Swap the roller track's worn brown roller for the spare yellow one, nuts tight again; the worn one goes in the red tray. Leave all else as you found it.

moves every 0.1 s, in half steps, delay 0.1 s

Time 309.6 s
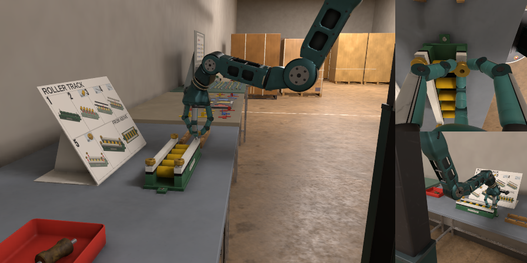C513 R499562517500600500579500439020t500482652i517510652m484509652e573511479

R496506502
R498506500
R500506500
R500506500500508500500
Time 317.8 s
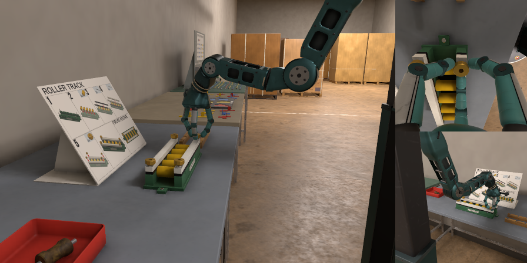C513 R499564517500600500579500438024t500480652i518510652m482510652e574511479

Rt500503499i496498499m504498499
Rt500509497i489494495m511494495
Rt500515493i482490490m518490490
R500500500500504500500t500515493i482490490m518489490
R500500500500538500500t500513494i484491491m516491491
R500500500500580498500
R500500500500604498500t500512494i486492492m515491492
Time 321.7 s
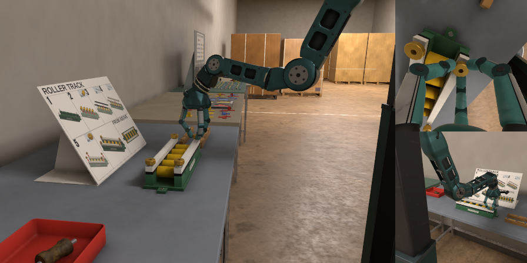C513 R499565517500600499597500476021t500481651i516509651m484510651e575511482

R500500500500484500500t500499500i501500500m499500500
R500500500500476498500t500498500i501501500m499501500
R500502500500448498500t500498500i501501499m498501499
R500502500500414498500t500496499i503502499m497502499
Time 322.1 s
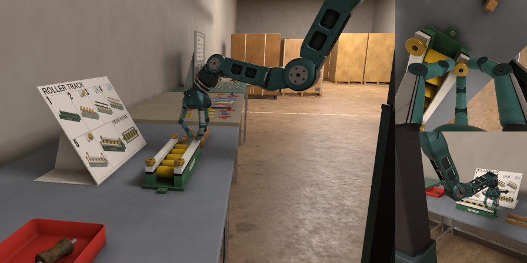C513 R499564517500600500599500487025t500479652i518511652m482510652e574511482

R500500500498394500500t500495500i504502500m496502500
R500500500498390500500i504502501m496502501
R500500502500390500500
R500500502500390500500t500499501
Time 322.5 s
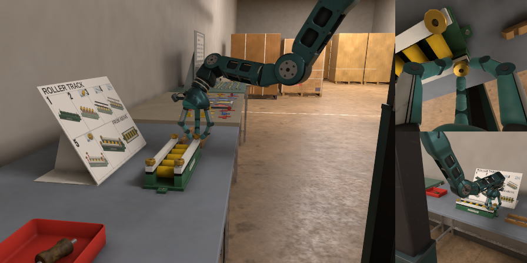C513 R499565517500600500584500554034t500474652i522513652m478512652e569507489

R500498502498390500500
R498498500498390500500
R498500498502390500500
R500500498502390500500
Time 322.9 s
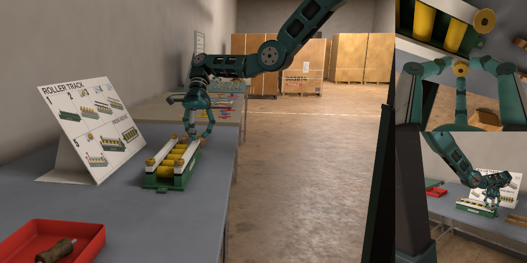C513 R499565517499600500518500598036t500473653i523513652m477513652e557497498

R500498498502390500500
R500498500504390502500
R500498498504390502500
R500498498504390500500
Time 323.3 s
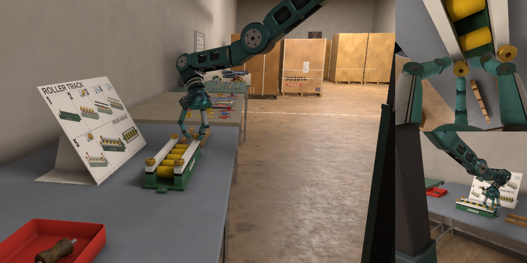C513 R499565517497600501440497580036t500473653i523513652m477513652e545485499

R498498500504392498500
R498500500504392496500
R498500498502390496500
R500502498502390496500
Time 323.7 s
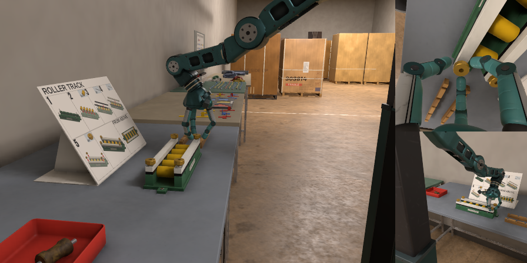C513 R499564517497600501401497512036t500473653i523513652m477513652e540483494

R500502498502390496500
R500500500502390498500
R500500500500390498500
R500500498500390498500
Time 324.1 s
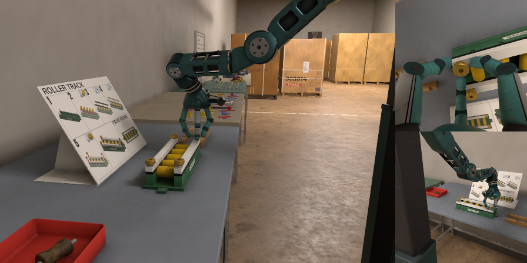C513 R499564517499600500423499436036t500473653i523513652m477513652e548494485

R500500500502390500500
R502502500500390502500
R502502498500390502500
R502500500500390502500
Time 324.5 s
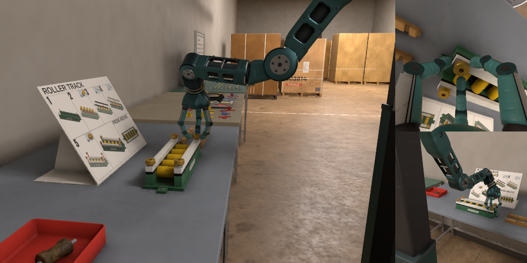C513 R499564517501600499495499400036t500473653i523513652m477513652e561505480

R502500500500390502500
R500500500500392502500
R498500502500424502500
R500500502500466502500
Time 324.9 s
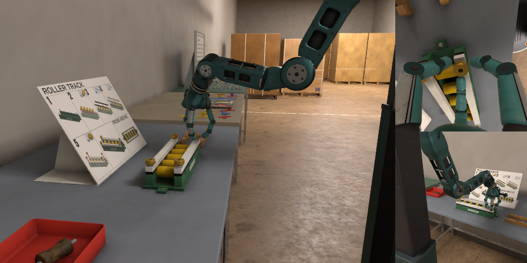C513 R499564517501600500569499428036t500473653i523513652m477513652e572511479

hold
hold
hold
hold
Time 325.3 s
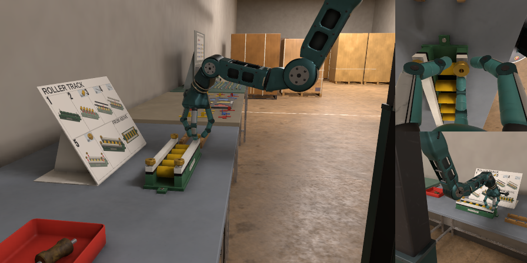C513 R499564517500600500579500439036t500473653i523513652m477513652e574511479

hold
R502502500
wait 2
Rt500501500i499500500m501500500
Rt500505500i496498500m504498500
Rt500505500
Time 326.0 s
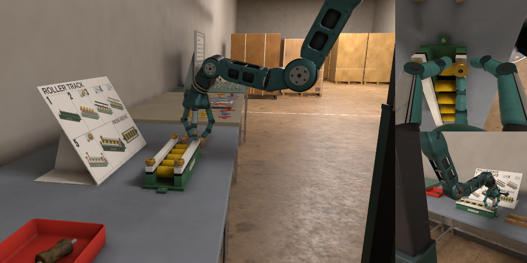C513 R499565517500600500579500439035t500474653i523513652m477513652e574511479

Rt500505500i496498500m504498500
Rt500501500i499499500m501499500
Rt500506498i493496497m506496497
Rt500511495i487492493m513492493
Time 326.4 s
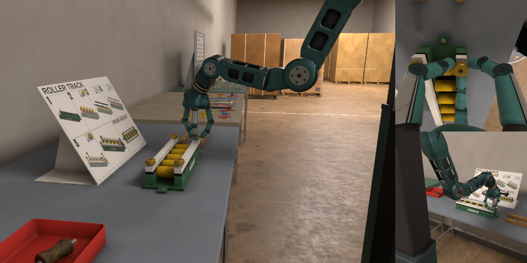C513 R499565517500600500579500439027t500478653i519511652m481511652e574511479

Rt500516492i481489489m519489489
R500498498500502500500i484491491m517490491
R500498498500532500500t500509496i490494495m511493495
R500498498500574498500t500510496i489494495m512493494
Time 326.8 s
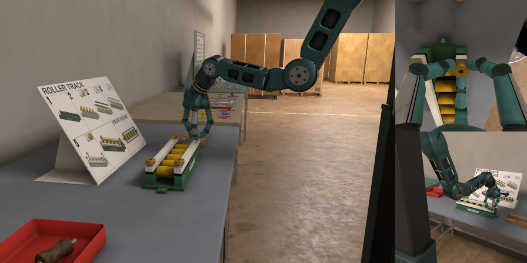C513 R499565517500600500577500436021t500481652i516509651m483510651e574511479

R500498498500600498500t500512495i487492493m515491492
R500498498500610500500t500514494i485491492m517490491
R500498498502614500500t500514493i484491491m518490490
R500498498502616498500
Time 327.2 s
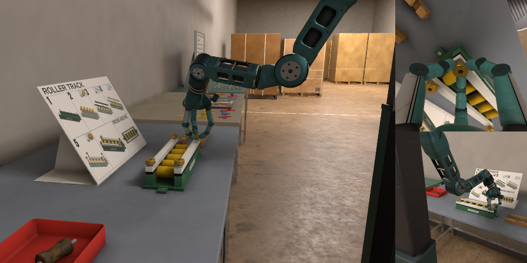C513 R499565517500600499515499401021t500481652i515509651m483510651e567508479

R500498498500614498500m517490490
R498498500500612500500
R500498500500612500500
R500498500500612502500
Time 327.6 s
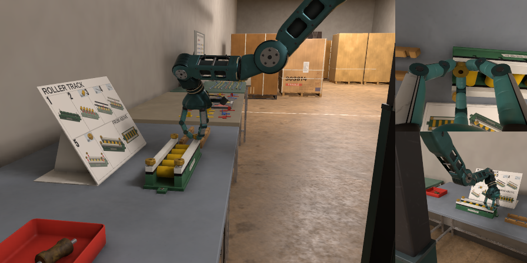C513 R499565517499600500436499423021t500481651i515509651m483510651e553499482

R500498500500612502500
R500498500500614502500
R500498502498612504500
R502498502498612504500
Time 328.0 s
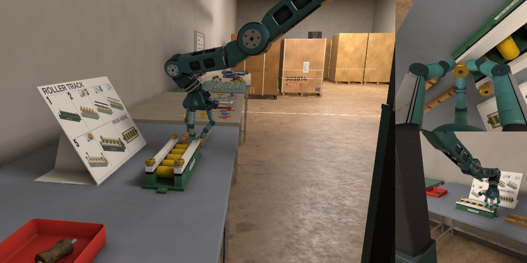C513 R499565516497600502400498496021t500481651i515509651m483510651e542487490

R502498502496614502500
R502498502496614502500
R502498502496612500500
R502498502496612500500
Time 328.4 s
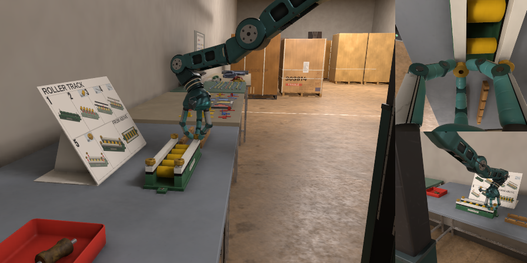C513 R499565517498600502430497572021t500481651i516509651m483510651e542483498

R502498502496612500500
R502498502498612500500
R504498500498614500500
R504498500500614500500
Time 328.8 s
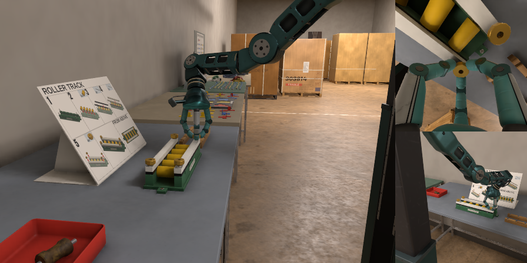C513 R499565517500600501506499600021t500481651i516509651m483510651e553493499

R504498500500614500500
R504498500502612502500
R504498498502614502500
R504498498502614502500
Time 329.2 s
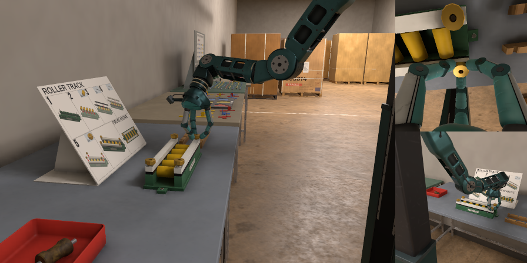C513 R499565517501600500578499563021t500481651i516509651m483510651e566505492

R504498498502612502500
R504498498504610502500
R502498498504586502500
R502498498504542502500
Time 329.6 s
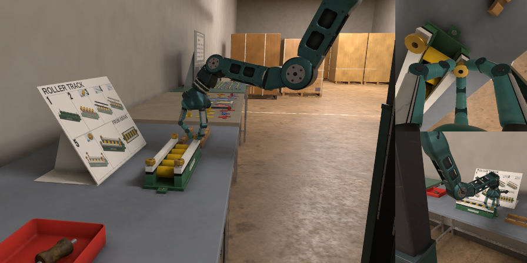C513 R499565517501600499599499487021t500481651i515509651m483510651e574511483

hold
hold
R500498498502494500500t500510496i487494494m513492493
R502498498502490500500t500503499i496498498m505497498
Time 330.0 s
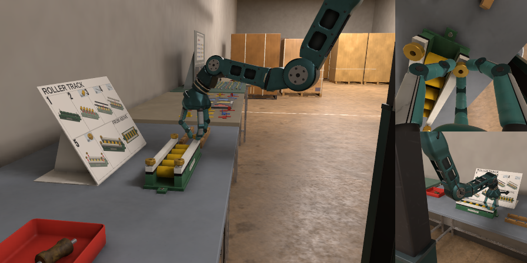C513 R499565517500600499597500477021t500481651i516509651m483510651e575511482

R502498498502482500500t500499500i501500500m499500500
R502498498502470500500m499501500
R502500498502438500500t500499500i501501500m498501500
R502500500500406500500t500499500i501501500m498501500
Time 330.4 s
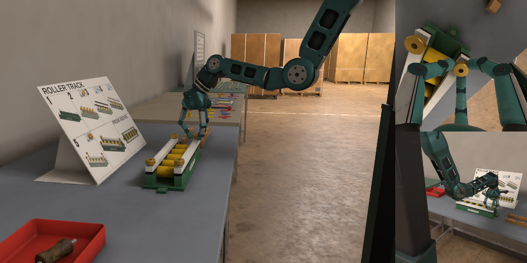C513 R499565516500600500600500495025t500478652i518510652m482510651e574511483

R500498502500392500500t500497499i503501499m497502500
R498498502500390500500t500497499
R498500502500390500500i502501499
R498500502498392500500t500499500i502501500
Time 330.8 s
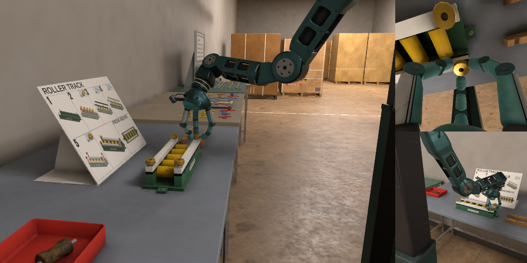C513 R500565516501600501574499568031t500475651i520512651m479512651e568507490

R498498502498390500500t500499501i502501501m498501501
R498498500500390502500t500499501i502501501
R500498500502390502500t500499501i502501501m498501501
R500500500502390502500t500499500
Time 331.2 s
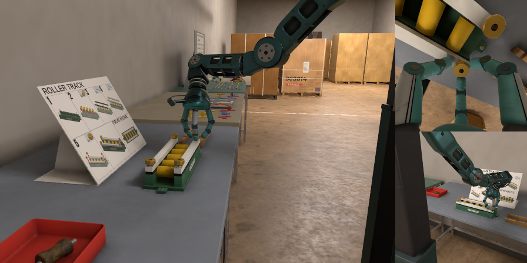C513 R500565517499600501501499600035t500474652i522513652m478513652e556496498

R498498500502390500500t500499500m499501500
R500498498504390500500
R500498498504390500500
R500500498504390500500
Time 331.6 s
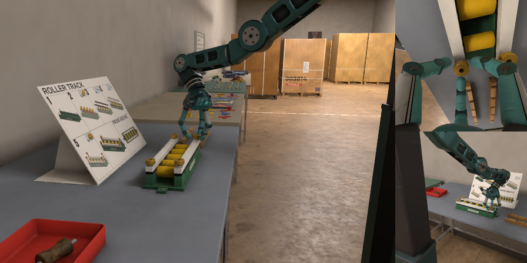C513 R500565517497600501428497569037t500473652i523513652m477513652e544485499

R498498498504390498500
R500500498504390496500
R498500500502392496500
R500502500502392496500
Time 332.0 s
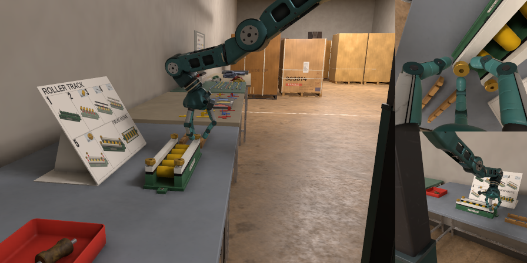C513 R500565517498600501400498495037t500473652i523513652m477514652e541484493

R498502500502390498500
R500502498500390498500
R500500498500390498500
R500500498502390500500
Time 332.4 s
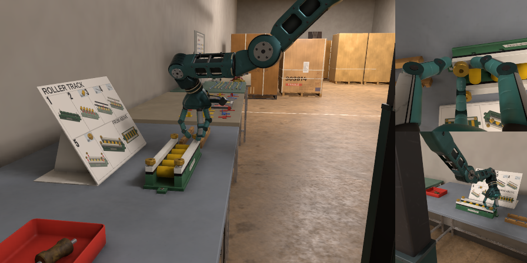C513 R499565517500600499435499424037t500473652i523513652m477514652e549496484

R502500500502390500500
R502500500500390500500
R502502500500390500500
R502502500500390502500
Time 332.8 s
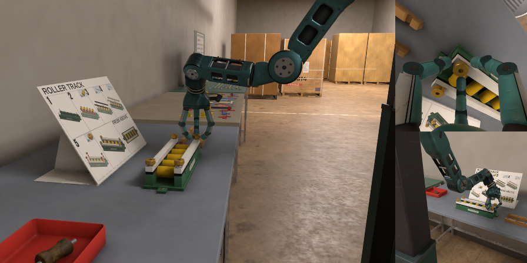C513 R499565517501600500511499401037t500473652i523513652m477514652e562506479

R502500500500390502500
R500500500500398502500
R500500500500436502500
R500500502500476502500
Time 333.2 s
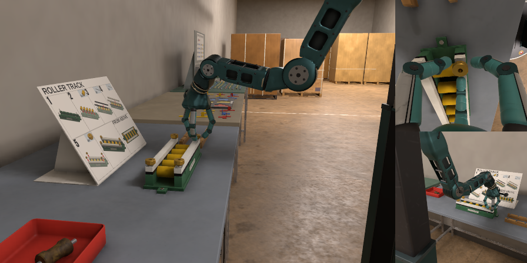C513 R499565517500600500576500435037t500473652i523513652m477514652e573511479

hold
hold
Rt500502500i499499500m502499500
Rt500505500i497498500m504498500
hold
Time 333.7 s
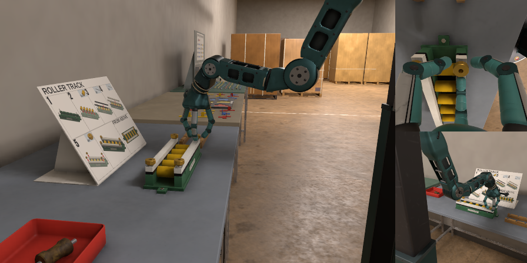C513 R499565517500600500579500439037t500473652i523513652m477513652e574511479

Rt500505500i497498500m504498500
Rt500504500i497498500m504498500
Ri497498500
Rt500502499i498499499m503498499
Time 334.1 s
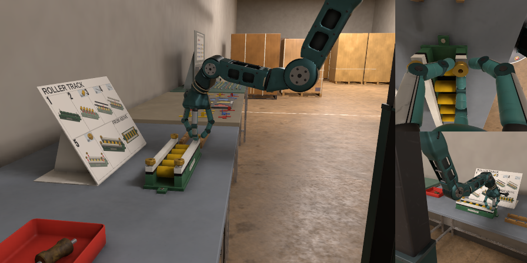C513 R499565517500600500579500439027t500479652i519511652m481511652e574511479

Rt500506497i493496497m508495496
R500500500500508500500t500508496i492495496m510494495
R500500498500544500500t500509496i492495496m511494494
R500500498498584498500t500510496i490494495m513493494
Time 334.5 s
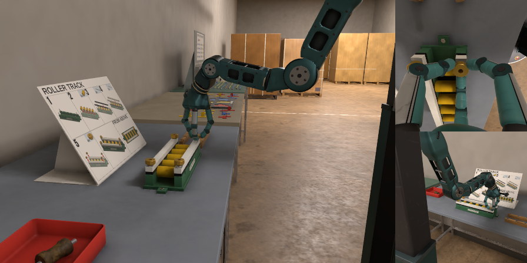C513 R499565517500600500578500437023t500480652i516509651m482510652e574511479

R500500500500606500500t500511495i490494494m513492493
R500500500502612500500t500512494i488493493m515491492
R500498500500612500500t500514493i486492492m517490490
R500498500500612498500i486491492m518489490
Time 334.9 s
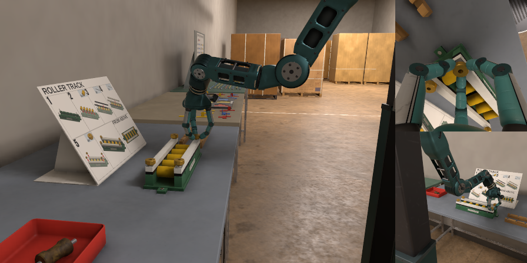C513 R499565517500600500518500402021t500481652i516509650m483510652e566508479

R500498500500612498500
R500498500500614500500
R502498500500614502500
R502498500500612502500
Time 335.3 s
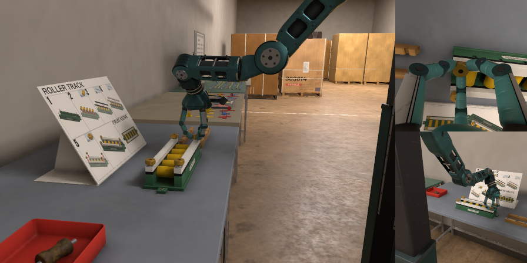C513 R499565517499600500439500421021t500481651i516509650m483510651e551498483

R502498500500612502500
R502498500498614504500
R502498500498612504500
R502498500498612502500
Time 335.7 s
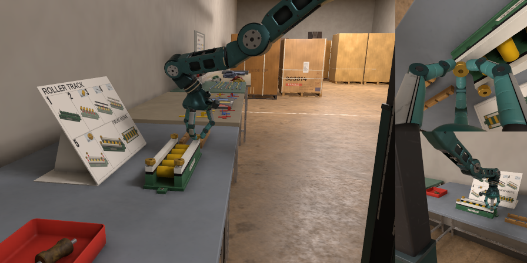C513 R499565517497600501400497492021t500481651i516509650m483510652e542486491

R502498500496612502500
R502498500496614502500
R502498500496612502500
R502498500496612500500
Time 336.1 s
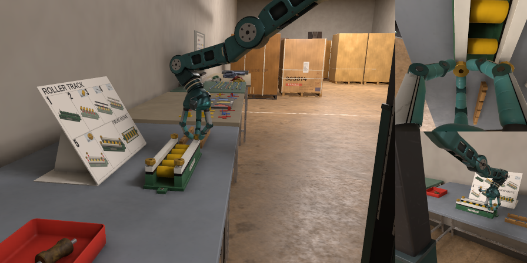C513 R499565517498600502427497569021t500481651i516509651m483510652e542483499

R502498500496614500500
R502498500498614500500
R502498500500612500500
R502498500500612502500
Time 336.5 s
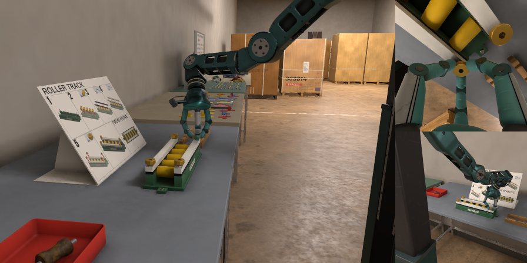C513 R499565517500600501502499600021t500481651i516509651m484510652e554494499

R502498500500614502500
R502498498502616502500
R502498498502614502500
R502498498502614502500
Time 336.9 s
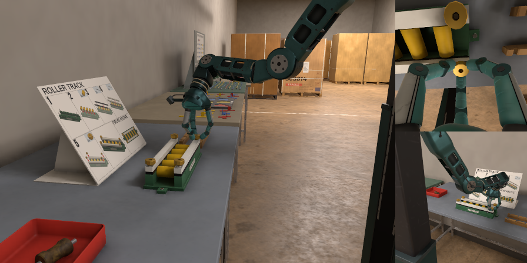C513 R499565517501600499575499566021t500481651i516509651m484509652e567505491

R502498498504612502500i485490491m517489490
R502498500504606502500
R500496500504572502500
R500496500504530502500
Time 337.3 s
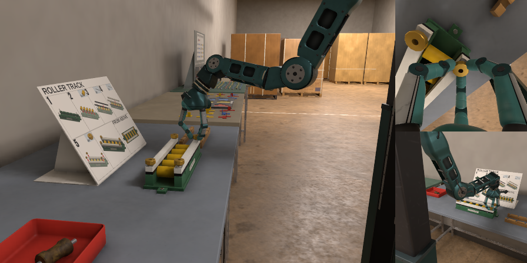C513 R499565517501600499600499490021t500481651i516509651m484509651e574511483

Ri485490492m516489490
Ri485490492m516489490
Rt500510496i490493495m512492493
Rt500509496i491493495m511492494
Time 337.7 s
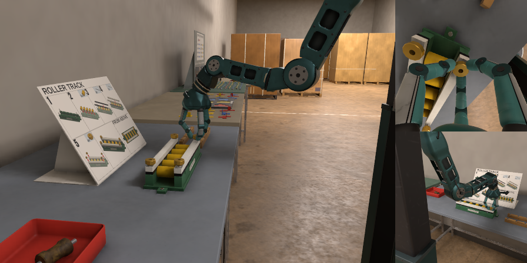C513 R499565517500600499597500477021t500481651i516509651m484509652e575511482

R500496500i491493495m511492494
R500494500i491493495m511492494
Ri491493495m511492494
Rt500510496i491493495m512491493
Rt500512495i489491493m514490492
Rt500513494i487490492m516489490
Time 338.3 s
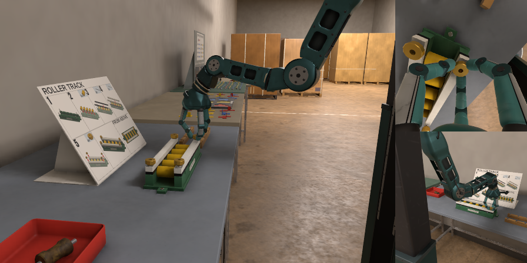C513 R499565517500600500597500477021t500480652i516509651m483510652e575511481

Rt500509496i491493495m511493494
R500494500500496500500t500502499i498498499m503498499
R500494500500490500500t500499500i501500500m499500500
R500496500500482500500t500498500i501501500m499501500
R500498500500464500500t500498500i501501500m499501500
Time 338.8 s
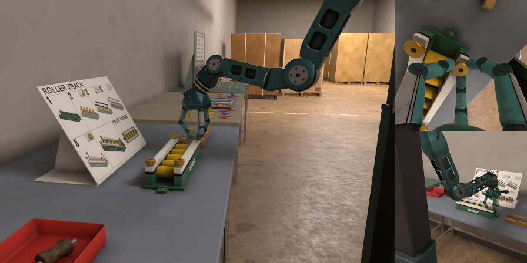C513 R499565517500600500598500482025t500479652i518510652m482510652e575511482

R502500500500432498500t500497500i502501500m498501500
R500500502500404500500t500496500i503502500m497502500
R500500502498392500500
R498500502498390500500m497502500
